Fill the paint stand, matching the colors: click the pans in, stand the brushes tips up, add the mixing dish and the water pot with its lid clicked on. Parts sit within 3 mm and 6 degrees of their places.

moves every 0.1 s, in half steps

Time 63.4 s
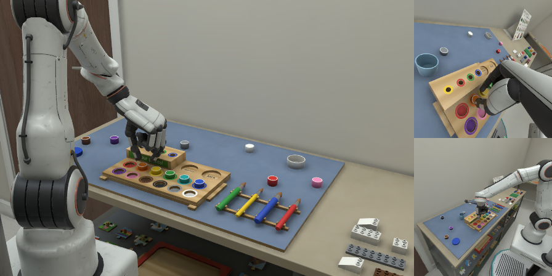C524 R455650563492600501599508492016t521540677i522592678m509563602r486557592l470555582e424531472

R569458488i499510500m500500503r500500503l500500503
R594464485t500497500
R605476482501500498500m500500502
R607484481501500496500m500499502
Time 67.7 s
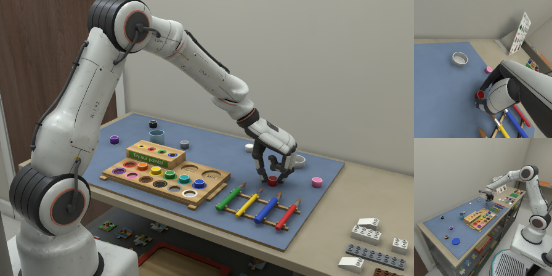C524 R547660549500600500600500492011t521543677i522589678m509562604r486557592l470556583e456541482

R498492499m500500495r500500496l501501496
R494484500t502515496i502486496m500500495r500500496l501501496
R480474504m500500495r500500496
R464468506m500500496r500501496l500501497
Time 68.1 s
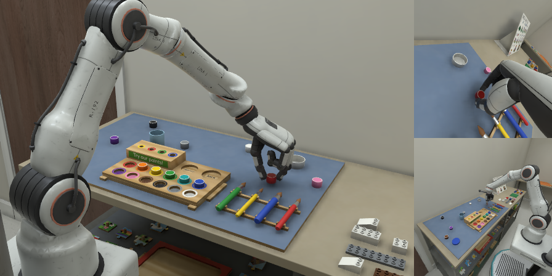C524 R545658549500600500600500492010t521543676i522589678m510562597r486557587l470557578e454539480

R439462512m500500496r500501496l500501497
R417458514m500500496r500501496l500501497
R403462518m500500496r500501496l500501497
R403470518m500501496l500501497
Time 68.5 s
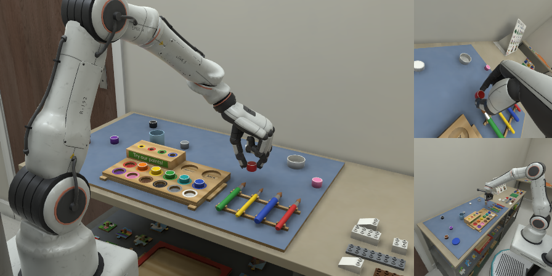C524 R529649553501600501600499492010t521543676i522589678m510562592r486559582l470559574e445534476

R401476518r499502498
R401478516m499502498
R399482519
R399484519
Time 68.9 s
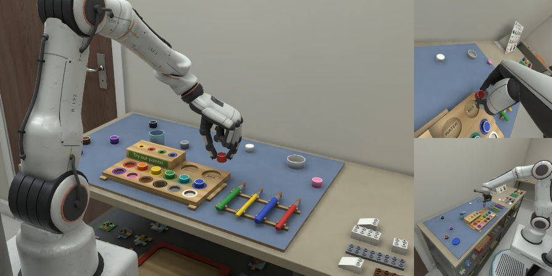C524 R508645557502600501600498492011t521543676i522589678m509564589r486560580l469559572e436531472

R399486519
R399488517
R399492517
R399494519
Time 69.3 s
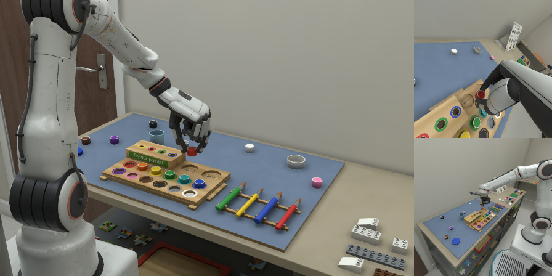C524 R486642561502600501600499492011t521543676i522589678m509564589r486560580l469559572e430530470

R397496519
R401500518
R399504519
R399508519499498502500
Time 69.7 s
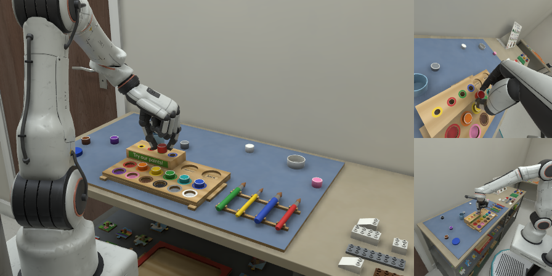C524 R463642566501600501600499491011t521544676i522589678m509564589r486560580l469559572e425530472

R399516519
R409526518
R429532514
R454534507
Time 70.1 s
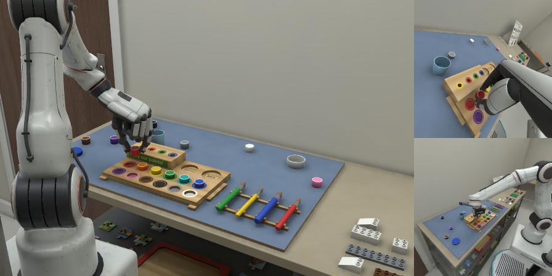C524 R444647570502600500600498492011t521544676i522589678m509564589r486560580l469559572e420533478

R474530503
R490522501
R498512499
R501504498
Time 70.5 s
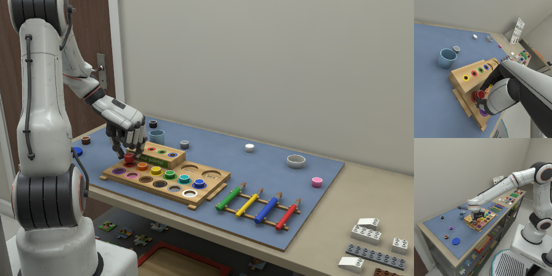C524 R440653571501600500600499492011t521544676i522589678m509564589r486560580l469559572e418534481

hold
hold
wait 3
R503498497
hold
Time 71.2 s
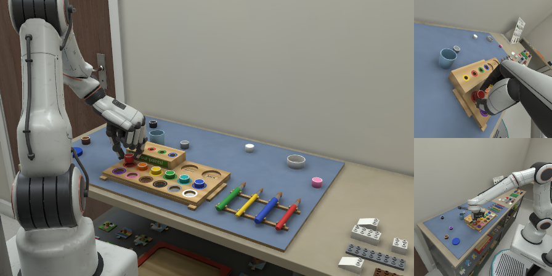C524 R440653570500600500600500492011t521544676i522589678m509564589r486560580l469559572e419534481

hold
hold
R499502498
R499506498
R500510500
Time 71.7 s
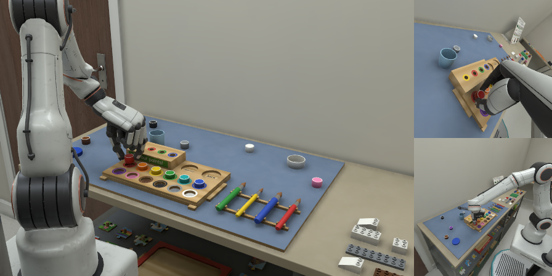C524 R440654570500600500600500492011t521544676i522589678m509564589r486560580l469559572e419534481

R500508500
R501506498
R501506496t501511497i501490497r500501499
R501504498t500504499i500496499
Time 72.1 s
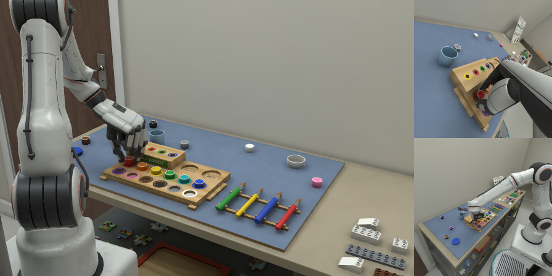C524 R440656571500600500600500492012t521543676i522589678m509564589r486560580l469559572e418535483

R501502498t500499500i500501500r500499500
Rt500499500i500501500r500499500
R501500498t500498500i500502500
Rt500498500i500502500
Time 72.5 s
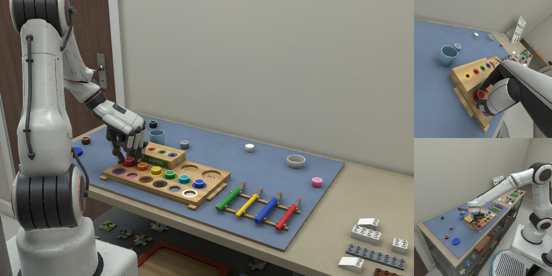C524 R440656571500600500600500492015t521541676i522591678m509564589r486560580l469559572e418535483

Rt500497500i500503500
Rm500498504r500499502l501498503
R501496498m500499506r500498508l500498505
R501490498m500497507r500498508l501496506
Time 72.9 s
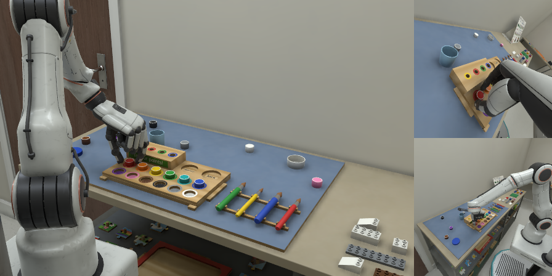C524 R440656571500600500600500492018t521539676i522594678m509562593r486558583l469557575e418535483

R501482498t501498500i500502500m500499509r500499505l501498507
R503480497501500504500m500501506r500500503l500500505
R507482496500500506500t500503500i500496500m500501508r500500506l500500505
R509488495501500510500t500505500i500494500
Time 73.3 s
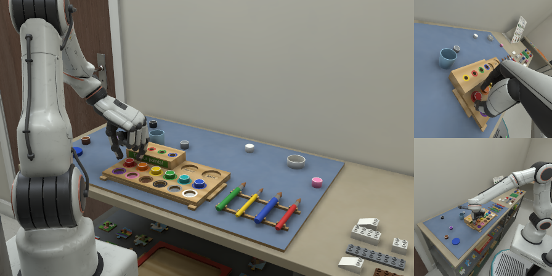C524 R441652570498600500600502493020t522538676i522596678m509562602r486557591l469556582e419534480

R507492496502500514500i500494500l501500502
R505492496501500510500t500504500i500494500
Rt500503500i500494500
Rt499503500i500493500
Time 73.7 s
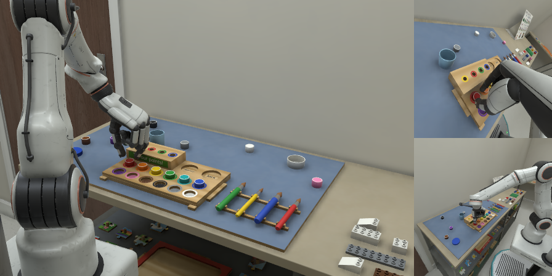C524 R441651570491600501599509493009t522544676i522588679m509561605r486557594l470556584e421533478

R499502498t500504500i501493500
Rt500504500i501494500
R501502498t500504500
R501504498t500504500
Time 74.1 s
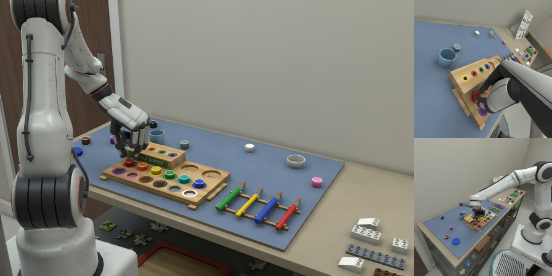C524 R441652570491600501599509493001t522548676i523580679m509561605r486557594l470556584e421533478

R501508498t500504500
R501510498t500504500
R501514498t500502500i500496499r500500499
R501516498t500506498i501492497m500500497r500500497l500500498
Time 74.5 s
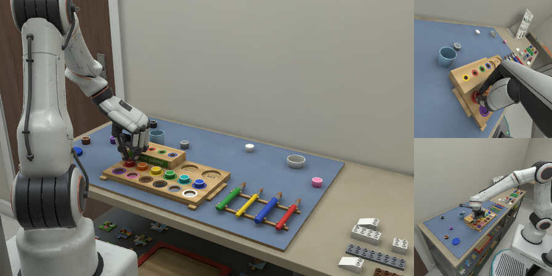C524 R441654570492600501599508493000t522553677i523579678m509561605r486557594l470556584e421533479

R499522498t500501500i500501500m500501500r499500500l500500501
R498526499m500500501r500500501l500500501
R498528499t500505499i500498500m500500501r500500501l500500501
Rt501510497i501493498m500500496r500500497l501501497
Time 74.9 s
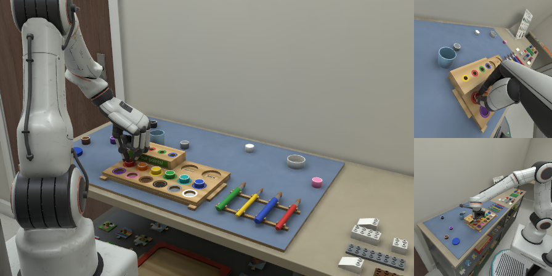C524 R442654570492600502599508492000t521551677i523576677m509562605r486557594l469556585e421533480

R496528499t501515495i502489496m500499495r500500496
Rt501514496i502490497m500500495r500500496l501501496
Ri501491497m500500495r500500496l501501496
R496524499m500500497l500500498
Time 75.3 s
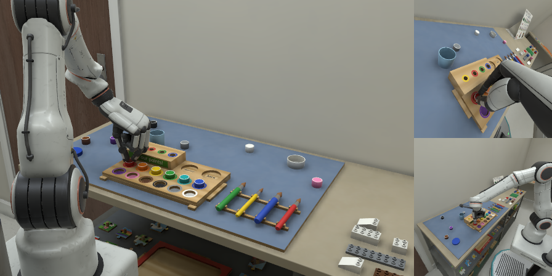C524 R442654570492600502599508492000t521551677i523575677m509562599r486557589l470557580e421533480

R498506499t501507497i500499499m500499500r500500499l501500500
R502482499t501494499i499513501m500500503r500500503l500500502
R516464506t500485500i498521501m500502505r500498504l500499502
R537454512t500482501i498521501m500502505r500500503l500500502
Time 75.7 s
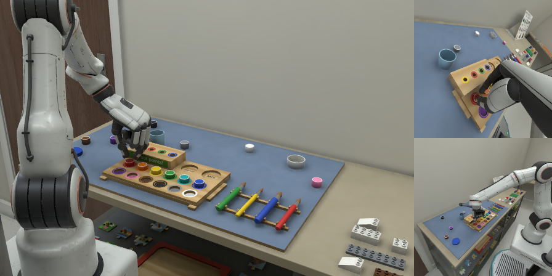C524 R443651571492600501599508493007t522546676i523586678m509562601r486557590l470557581e421533478

R560458520m500500503r500500503l500500502
R581462528500502500500m500499502l500500503
R592472531499504498500m500499502r500501502
R597480534
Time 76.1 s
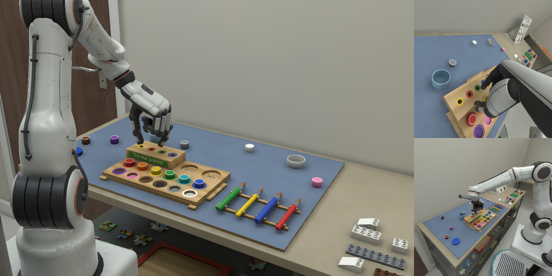C524 R459643577492600500599508491024t521535677i521598678m509562605r486557593l469556584e426534481

R595486535501502496500l501499501
R595490533
R597494532502502493500
R597496534502504493500
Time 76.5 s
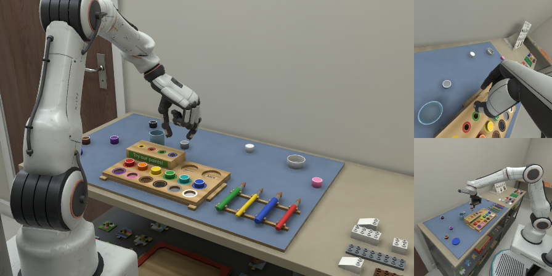C524 R481641585494600500599506490024t521534677i521598678m509562605r486557594l470555585e432538488

R595500535
R595502535501504496500
R595506533500504494500
R595510533502502493500
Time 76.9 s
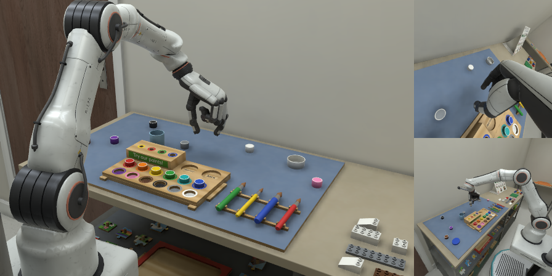C524 R502641592496600499599504487024t521534677i521598678m509562605r486557594l470555585e441546498

R593514533503502495500
R593516533503502495500
R593522533503502495500
R591528532
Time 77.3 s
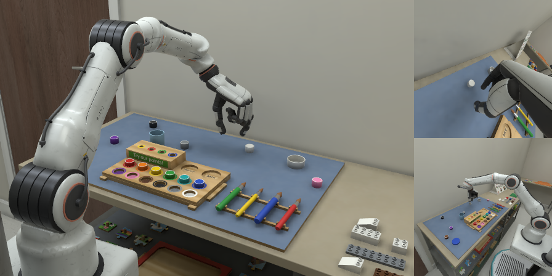C524 R523645600498600499599502485024t521534677i521598678m509562605r486557594l470555585e451558508

R570530526
R549530517
R528524511
R512518505
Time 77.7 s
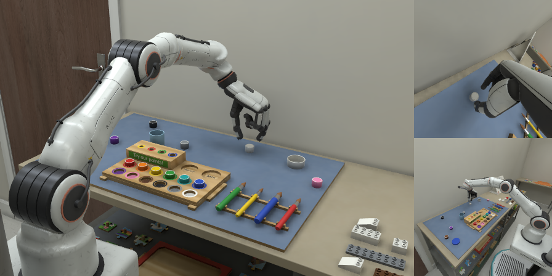C524 R536652604498600499599501485024t521535677i521598678m509562605r486557594l470555585e457569513

R501510502501500498500
R498506501
hold
hold
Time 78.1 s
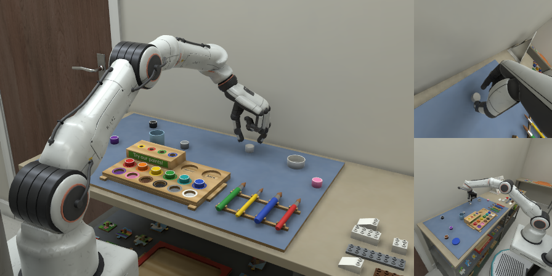C524 R536654605499600500599501485024t521535677i521598678m509562605r486557594l470555585e457570514

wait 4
R498498499
hold
hold
hold
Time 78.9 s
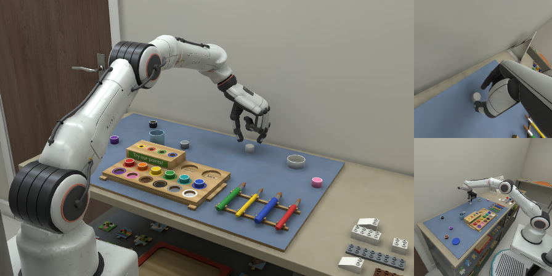C524 R536654605500600500599500485024t521535677i521598678m509562605r486557594l470555585e457569514

R501504496
R501512496
R499518498
R499520498
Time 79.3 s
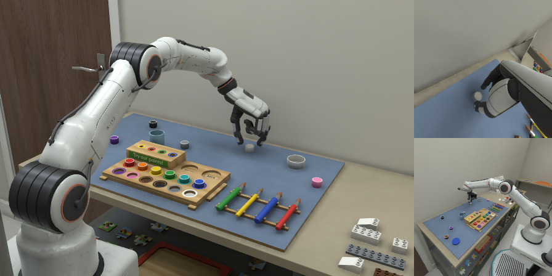C524 R536657605499600500599501485024t521535677i521598678m509562605r486557594l470555585e457570514

R499520498499500498500
R499516498t500503500i500498500
R499510498t500505500i500496500
Rt500505500i500496500
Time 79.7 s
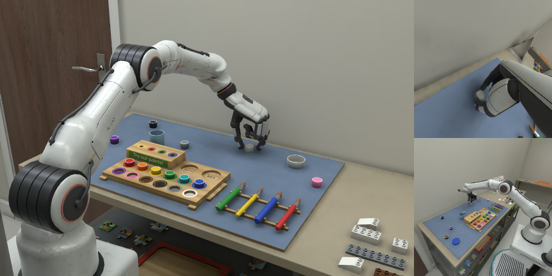C524 R536660605500600500599500485020t522538677i522596678m509562605r486557594l470555585e458571515

R499500498t500504500i500496500
Rt500504500i500496500
Rt500504500i500496500
Rt500504500i500496500
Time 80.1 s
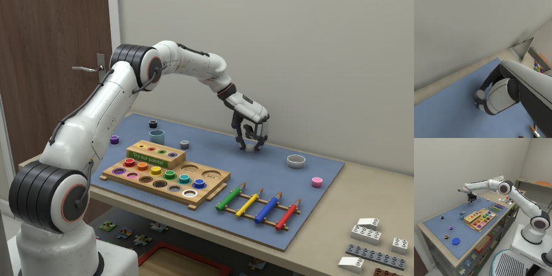C524 R536660605500600500599500485013t522543677i522592678m509562605r486557594l470555585e458571515

Rt500504500i500495500
Rt500502499i500497499l500500499
Rt500507498i501492498m500500496r500500497l500501497
R499492496t501513496i502488496m500499495r500500496l501500496
R495484491r500500496l501501496
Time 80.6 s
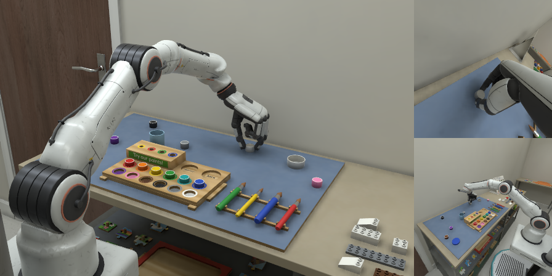C524 R536659604500600500599500485010t522544676i522590678m509561601r486557590l470556581e457571514

R488476479t501514496i502487496m500500495r500500496l501501496
R477474463m500500495r500500496l501501496
R464468442500502500500t501513497m500500496r499501496l500501497
R455466424500504500500m500500496r499501496l500500497
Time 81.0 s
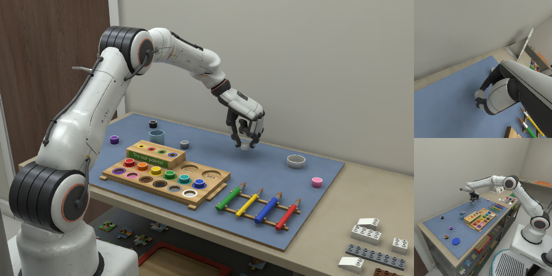C524 R529654595501600500599499484010t522544676i522590678m510561596r486558585l470557577e454560508

R448470413500506500500m500500496r500501496l500501497
R447476411499506502500m500500496r500501496l500501497
R447480411499506502500m500501496l500501497
R447480409498506501500r499502498l500501498
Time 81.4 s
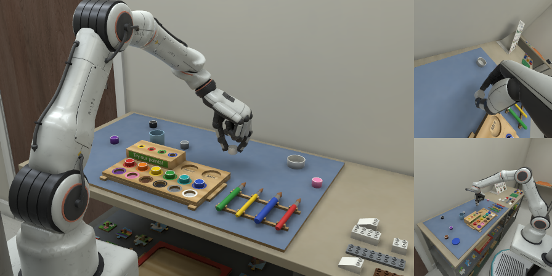C524 R518649576501600502598500480010t522544676i522590678m510562591r486559581l469559573e446543493

R445484410496506501500
R445486412496506501500m500502499r499502499
R445490412497508503500
R445492410497508503500
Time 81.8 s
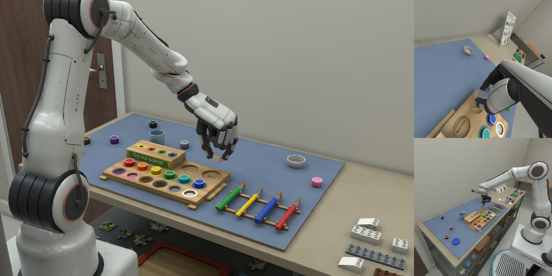C524 R506646556501600501597500476011t522544676i522590678m510564589r485560580l469559572e437534478

R447496409496506501500
R445498410498506501500
R445504412
R448512413497504503500
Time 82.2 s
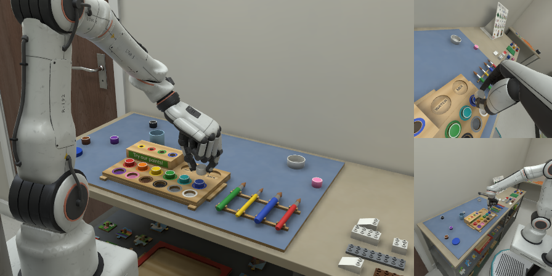C524 R494647537501600501596499472011t522544676i522590678m510564589r485560580l469559572e430528461

R458518429
R471522452
R483522472
R494518485
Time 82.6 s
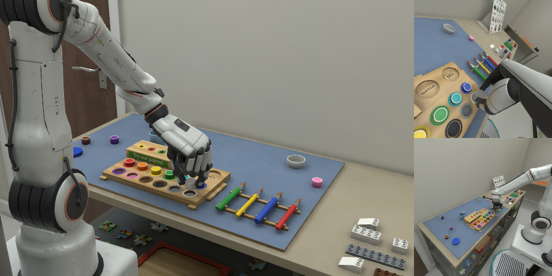C524 R488652527500600500596500472011t522544676i522590678m510564589r485560580l469559572e427527454

R498510494
R500504500
R500502500
hold
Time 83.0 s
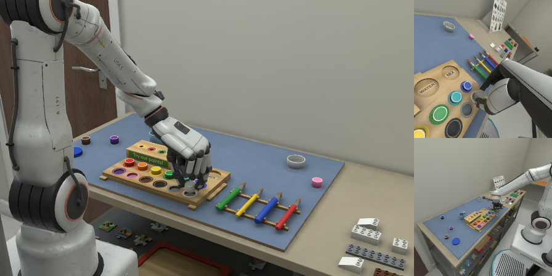C524 R488653527500600500596500472011t522544676i522590678m510564589r485560580l469559572e427527455

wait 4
R502498499
hold
hold
R500500500
hold
hold
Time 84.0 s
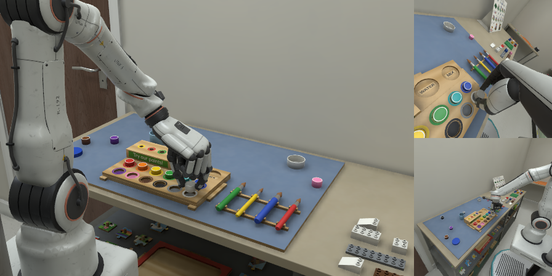C524 R488653527500600500596500472011t522544676i522590678m510564589r485560580l469559572e427527455

R498502499
R496506499
R498508499
R498508501
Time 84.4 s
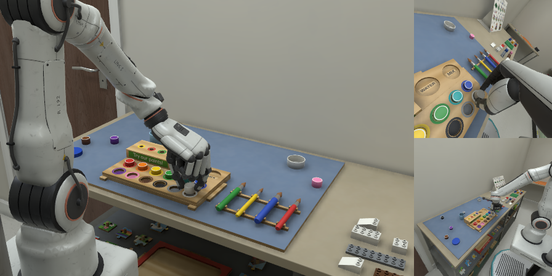C524 R487655528500600500596500472011t522544676i522590678m510564589r485560580l469559572e427527456

R500508500
R499506498t501510498i501491498r500501499
R499504498t500503499i500497499r500500499
R499502498t500499500i500501500r500499500
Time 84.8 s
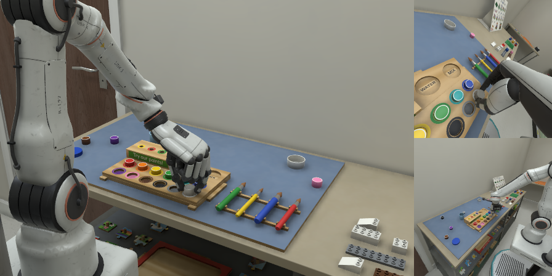C524 R487656528500600500596500472013t522544677i522591678m510564589r486561580l469559572e428527457

Ri500501500r500499500
Rt500498500i500501500
Rt500498500i500502500r500501500
Rt500498500
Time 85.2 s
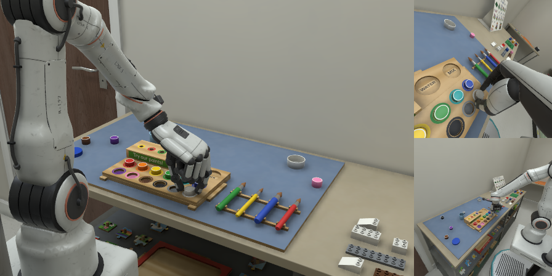C524 R487656528500600500596500472016t521541677i522593678m510564589r486560580l469559572e428527457

Rt500497500m500500503r500499502l500499502
Rm500499508r500499502
R500492500m499499508r500498509l501497507
R502482499t500498500i499502500m499498509r500500507l501498505
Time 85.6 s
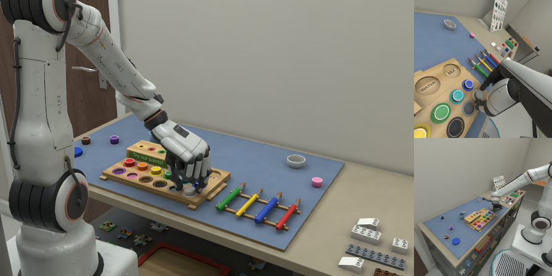C524 R487655528500600500596500472019t521539677i522594678m509563597r486558586l469556577e428527456

R506480498501500502500t500498500m499501505r500499504
R507484496502500506500t500503500i499497500m500499507r500499506l501499506
R507488496503500510500t500505500i500495500
R508490498503502512500t500505500i500495500
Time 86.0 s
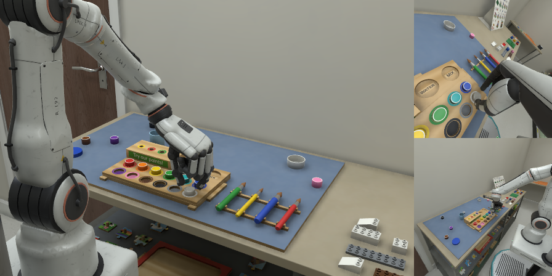C524 R488652527495600501596506471014t521541677i521593678m509561605r486557593l470555584e427527453

R504494499503500510500t500504500i500494500
R502496499t500504500i500495500
R499498498t500504500i501494500
R499500498t500504500i501494500
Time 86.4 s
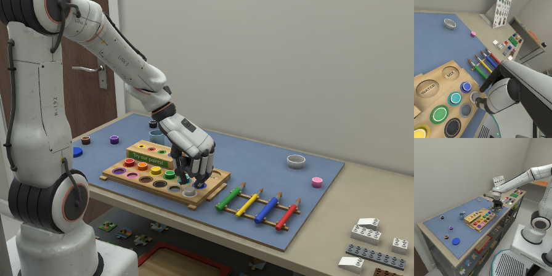C524 R488651527492600502596509472006t522546677i522586678m509562605r486557594l470555584e427527452

R499504498t500504500i501494500
Rt500504500i501494500
R500504500t500504500i500496500
R500508500t500504500
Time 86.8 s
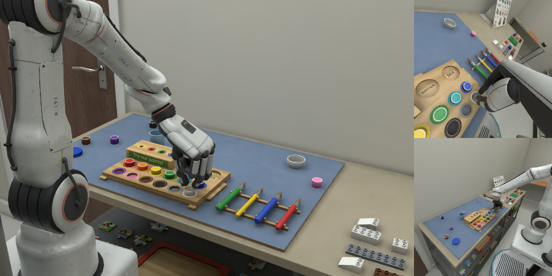C524 R488652527492600502596509472000t522551677i523579679m509562605r486557594l470555584e427527453

R499512498t500502499i500497499
R501514498t500506498i501493498m500500497r500500498l500501498
R501516498t499501500i500501500m500501500r500500501l500501500
R498524499m500500501r500500501l500500501
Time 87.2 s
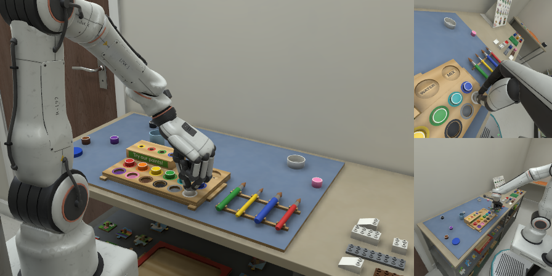C524 R489654528492600503596508472000t522555676i523576677m509562604r486557593l470556584e428527454

R497528497t500500501i500499500m500500501r500500501l500500501
R497532497t501504498i501493498m500500496r500500496l501500497
Rt501509497i502488496m500499495
Rt501508497i502491497m500500495r500500496l501501496
